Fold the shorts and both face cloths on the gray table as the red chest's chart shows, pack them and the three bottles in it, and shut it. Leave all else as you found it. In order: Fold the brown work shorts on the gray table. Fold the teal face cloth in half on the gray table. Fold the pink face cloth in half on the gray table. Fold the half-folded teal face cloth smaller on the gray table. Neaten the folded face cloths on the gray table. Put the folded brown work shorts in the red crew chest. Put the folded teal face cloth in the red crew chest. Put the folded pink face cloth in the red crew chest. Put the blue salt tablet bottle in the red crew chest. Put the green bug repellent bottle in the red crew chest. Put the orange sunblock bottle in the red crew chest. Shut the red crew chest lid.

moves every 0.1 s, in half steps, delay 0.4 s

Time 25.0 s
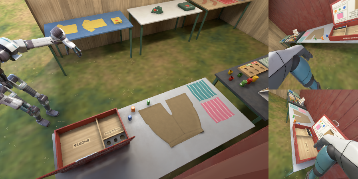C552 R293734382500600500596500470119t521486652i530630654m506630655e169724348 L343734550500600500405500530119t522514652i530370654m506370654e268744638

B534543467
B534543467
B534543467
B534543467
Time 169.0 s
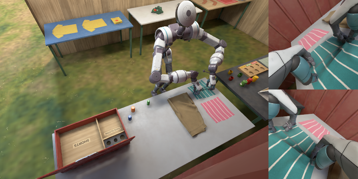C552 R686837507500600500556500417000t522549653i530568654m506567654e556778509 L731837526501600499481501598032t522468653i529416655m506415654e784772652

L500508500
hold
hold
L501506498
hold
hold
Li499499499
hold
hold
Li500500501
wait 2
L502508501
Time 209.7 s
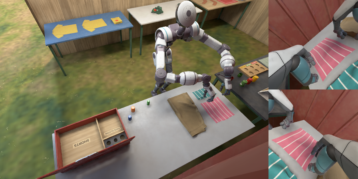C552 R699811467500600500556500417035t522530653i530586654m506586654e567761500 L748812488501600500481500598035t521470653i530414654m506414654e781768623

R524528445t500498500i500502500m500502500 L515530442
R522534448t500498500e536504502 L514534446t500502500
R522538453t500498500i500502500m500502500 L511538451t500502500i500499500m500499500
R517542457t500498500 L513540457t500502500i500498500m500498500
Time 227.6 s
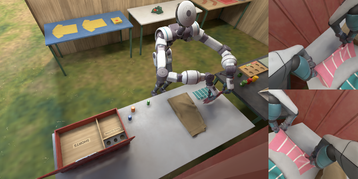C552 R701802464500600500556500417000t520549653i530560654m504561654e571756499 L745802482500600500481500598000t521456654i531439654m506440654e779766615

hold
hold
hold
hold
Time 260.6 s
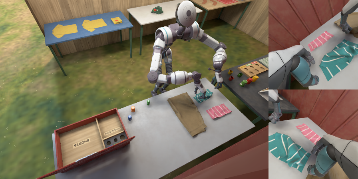C552 R684818484500600500561500421049t521524653i530592655m506593655e552779511 L737816517500600501466499594048t521476653i530408655m506408654e782776644

R532534513500496500500
R525538509e520514505
R518540508e513512505
R510540503498498499500
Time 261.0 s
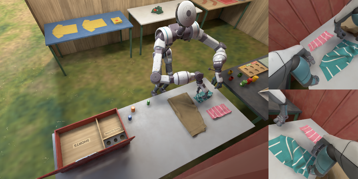C552 R692822487500600500562500422049t521524653i530593655m506593655e560782511 L737816517500600501466499594048t521476653i530408655m506408654e782776644

R506536501
R503528502
R501522503500500500500
R500512500
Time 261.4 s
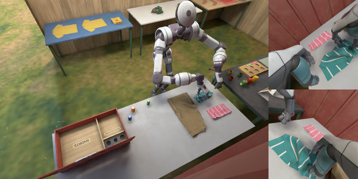C552 R696830488500600500564500423049t521524653i530593655m506593655e563785512 L737816517500600501466499594048t521476653i530408655m506408654e782776644

hold
hold
R500500500t500502500i500498500m500498500
Rt500505500i500494500m500495500
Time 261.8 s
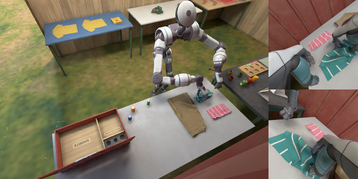C552 R696834489500600500564500423049t521524653i530593655m506593655e563787513 L737816517500600501466499594048t521476653i530408655m506408654e782776644

Rm500495500
Rt500504500i500494500m500495500
Rt500503500i500494500m500495500
Rt500503500i500494500m500495500
Rt500503500i500494500m500495500
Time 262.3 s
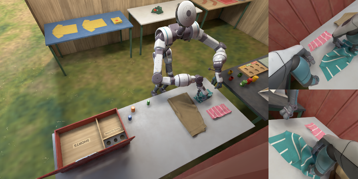C552 R696835489500600500564500423041t521527653i530588655m506589655e563788513 L737816517500600501466499594048t521476653i530408655m506408654e782776644

Rt500504500i500494500m500495500
Rt500504500i500494500m500495500
Rt500504500i500494500m500495500
Rt500504500i500494500m500495500
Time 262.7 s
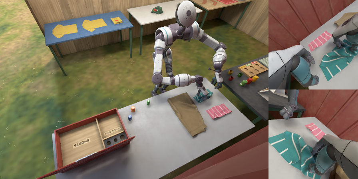C552 R696835489500600500564500423032t522530653i530582655m506584655e563788513 L737816517500600501466499594048t521476653i530408655m506408654e782776644

Rt500504500i500494500m500495500
Rt500504500i500494500m500494500
Rt499505500i500493500m500494500
Rt499505500i500493500m500494500
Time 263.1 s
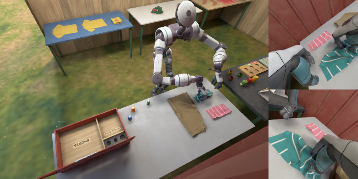C552 R696835489500600500564500423020t522535653i530574655m506577655e563788513 L737816517500600501466499594048t521476653i530408655m506408654e782776644

Rt500505500i500493499m500494500
Rt500505500i500494499m500494500
Rt500505500m500494500
Rt500505500m500494499
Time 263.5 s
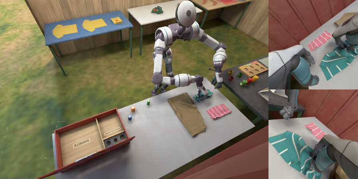C552 R696835489500600500564500423009t521539653i530567655m506571655e563788513 L737816517500600501466499594048t521476653i530408655m506408654e782776644

Rt500507499
Rt501509498i500494498
Rt501515495i499490496m500496498
Rt502520493i499487495m501495497
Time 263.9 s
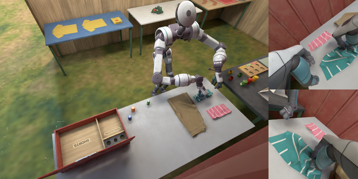C552 R696835489500600500564500423000t521543654i530562655m506564655e563788513 L737816517500600501466499594048t521476653i530408655m506408654e782776644

hold
hold
hold
R500492500
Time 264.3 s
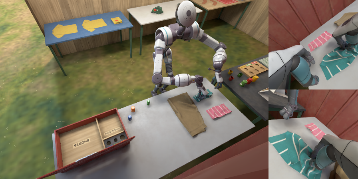C552 R696835489500600500564500423000t521545654i530563655m506560654e563788513 L737816517500600501466499594048t521476653i530408655m506408654e782776644

R500482500
R501474498
R500472496
R502468492
R501466489
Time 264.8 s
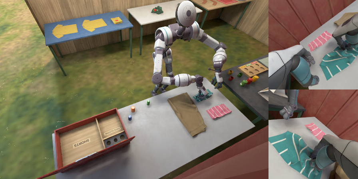C552 R696834489500600500564500423000t522545654i531563655m507560653e563787513 L737816517500600501466499594048t521476653i530408655m506408654e782776644

R502464488e505478487
R503466483
R505466475
R505472471
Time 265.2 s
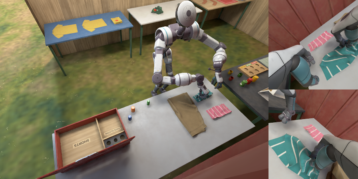C552 R697828488500600499564500423000t522545654i531563655m507560653e564785512 L737816517500600501466499594048t521476653i530408655m506408654e782776644

R507476463
R506484460
R507492458
R508498457
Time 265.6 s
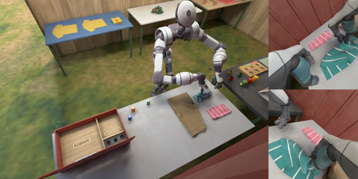C552 R697822484500600500564500423000t521545654i531563655m507560653e564782510 L737816517500600501466499594048t521476653i530408655m506408654e782776644

R507506458e510490494
R506514460
R507520463
R507524467
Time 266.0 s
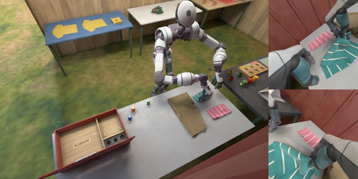C552 R699818477500600500564500423000t521545654i531563655m507560653e567779508 L737816517500600501466499594048t521476653i530408655m506408654e782776644

R507524472
R505526475
R503526479
R504524481
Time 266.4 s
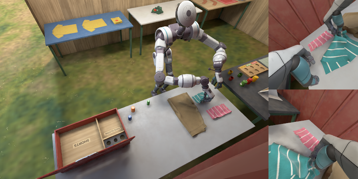C552 R700820468500600500564500423000t521545654i531563655m507560653e569778507 L737816517500600501466499594048t521476653i530408655m506408654e782776644

R503520486
R502518488
R502510492
hold
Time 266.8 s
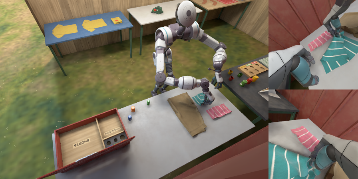C552 R701826463500600500564500423000t521545654i531563655m507560653e571780508 L737816517500600501466499594048t521476653i530408655m506408654e782776644

hold
R500500500
R500502500t502523492i498484494m500495498
R500510496t504533487i498477490m500492496
